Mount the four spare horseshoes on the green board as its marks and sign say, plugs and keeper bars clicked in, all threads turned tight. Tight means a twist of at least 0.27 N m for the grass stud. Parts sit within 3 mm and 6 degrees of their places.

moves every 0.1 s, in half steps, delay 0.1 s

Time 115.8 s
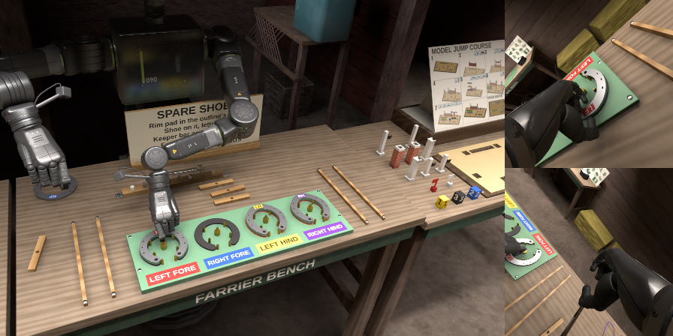C536 R402657434500600500570500428019t517523607i517571608m506544574r490540566l479539559e329625502 L450726468501600500465500594019t517477607i517429608m506456573r490460565l478460558e505666538

L501472502r500500501
L501460502
L501442502
L501424502e507464487
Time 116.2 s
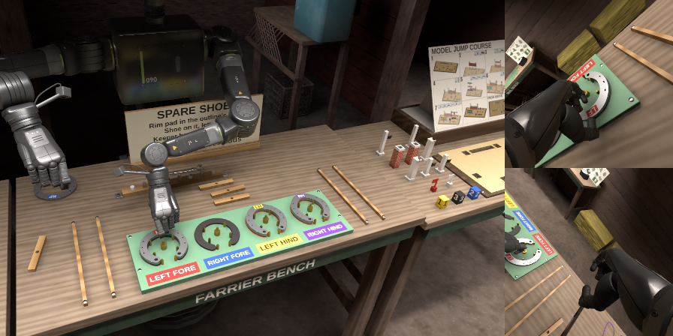C536 R402657434500600500570500428019t517523607i517571608m506544574r490540566l479539559e329625502 L450722468501600500465500594019t517477606i517429608m506456574r490460566l478461559e506664537

L501418502e507456485
L501424502
L499446504
L500472502
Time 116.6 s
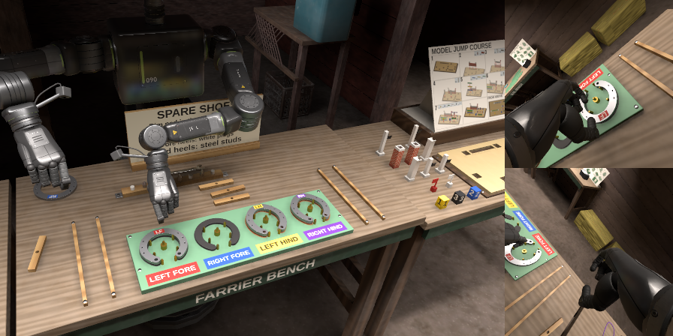C536 R402657434500600500570500428019t517523607i517571608m506544574r490540566l479539559e329625502 L450707468501600500465500593019t517477607i517429608m506456574r490460566l478461559e508656535

hold
hold
hold
B500501500
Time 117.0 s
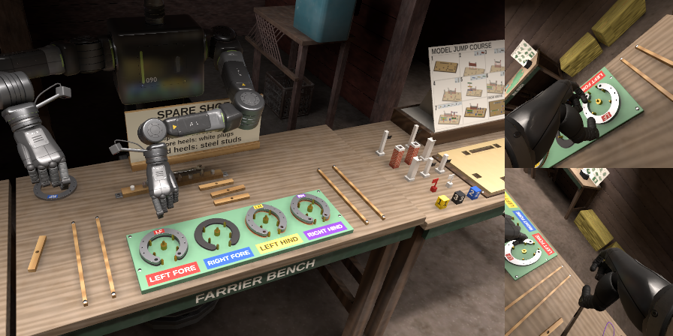C536 R402657434500600500570500428019t517523607i517571608m506544574r490540566l479539559e329625502 L450704467501600500465500594019t517477606i517429608m506456574r490460566l478461559e508655534

L501498504 B497509500
B492523500
B486538500
B484546501
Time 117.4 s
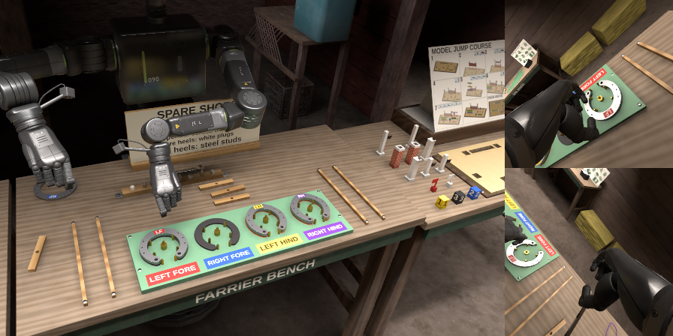C536 R405658437501600501569500428019t517523607i517571608m506544574r490540566l479539559e332625505 L453704471501600501465500594019t517477606i517429608m506456574r490460566l478461559e512655538

B484546501
B486540501
B491526500
hold
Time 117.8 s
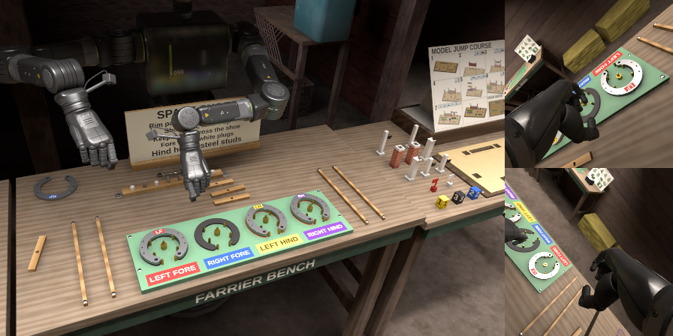C536 R424656453499600499570500429019t517523607i517571608m506544574r490540566l479539559e347625518 L471703487500600499464500593019t517477606i517429608m506456574r490460566l478461559e527655552

hold
hold
hold
hold
